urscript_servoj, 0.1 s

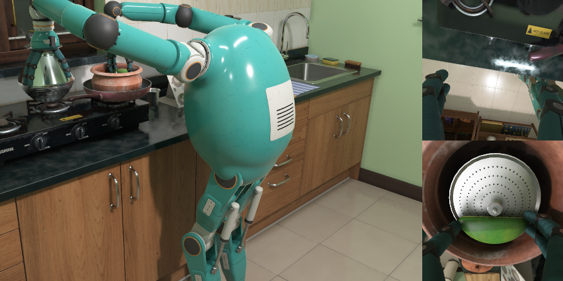R joints 114 15 -74 61 100 -100 78, 463 91 235, -2 -10 -99, 99 -13 -1, 95, tips 0 -56 146, 12 55 147, -12 58 147. L joints 32 112 -10 96 -68 99 -79, 353 509 298, 0 0 -100, 0 -100 0, 126, tips 0 75 145, 12 -74 147, -12 -74 147. Torso joints 475. Base. Camera -912 1399 661, 54 -76 -36, -81 -59 3
servoj([1.9859, 0.2600, -1.2866, 1.0651, 1.7513, -1.7539, 1.3621]) # right
rq_move(63) # right
set_thumb([0.000, -0.056, 0.146]) # right
set_index([0.012, 0.055, 0.147]) # right
set_middle([-0.012, 0.058, 0.147]) # right
servoj([0.5588, 1.9483, -0.1662, 1.6724, -1.1781, 1.7286, -1.3730]) # left
rq_move(0) # left
set_thumb([0.000, 0.075, 0.145]) # left
set_index([0.012, -0.074, 0.147]) # left
set_middle([-0.012, -0.074, 0.147]) # left
set_torso([0.475])
set_base([0.000, 0.000, 0.0000])

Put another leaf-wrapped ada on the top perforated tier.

servoj([1.9855, 0.2603, -1.2864, 1.0650, 1.7508, -1.7541, 1.3576]) # right
rq_move(92) # right
set_thumb([0.000, -0.049, 0.146]) # right
set_index([0.012, 0.050, 0.147]) # right
set_middle([-0.012, 0.051, 0.147]) # right
servoj([0.5590, 1.9469, -0.1656, 1.6725, -1.1794, 1.7299, -1.3724]) # left
set_base([0.000, 0.000, -0.0001])
